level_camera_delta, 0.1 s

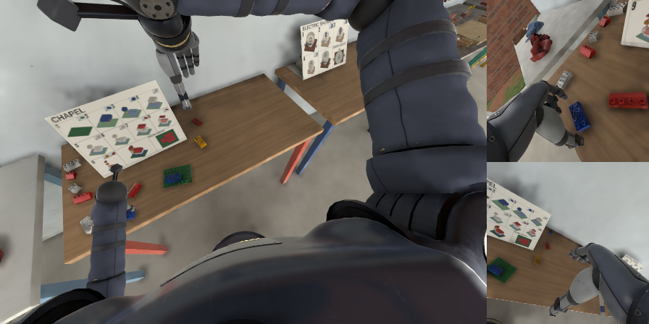R -137 236 332, 0 100 0, -29 0 96, 96, tips 15 -12 123, 21 106 124, 4 106 125, -13 107 122, -28 104 102. L -483 643 145, -1 100 0, 97 1 24, 55, tips 15 1 125, 15 -94 125, 6 -44 75, -10 -40 66, -22 -39 60. Base. Head -17 60. Camera 706, 0 87 50, 100 0 0

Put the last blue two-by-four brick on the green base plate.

R500500500 L497506499500501499499t500499500m500500500r500500500l500499500 E501500
